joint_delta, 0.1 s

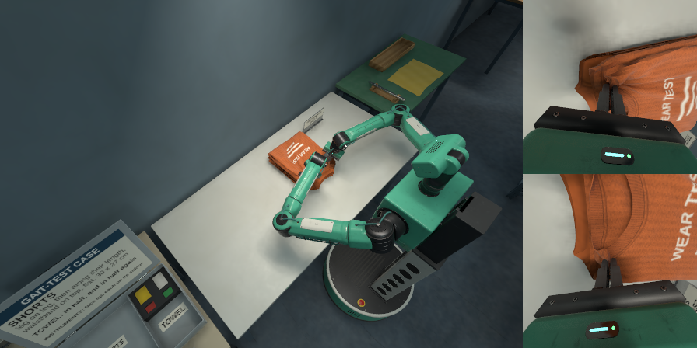R joints 80 34 -90 109 -111 81 -26, 571 -90 890, 21 6 -98, 95 21 22, 3. L joints 67 31 -74 109 -119 92 145, 566 78 893, 22 -7 -97, 93 -30 23, 5. Torso joints 616. Base. Camera 43 845 2240, 44 -35 -82, -67 -74 -4

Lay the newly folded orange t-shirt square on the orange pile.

R501501500505495500504497 L499504501506497496503502 B500500500
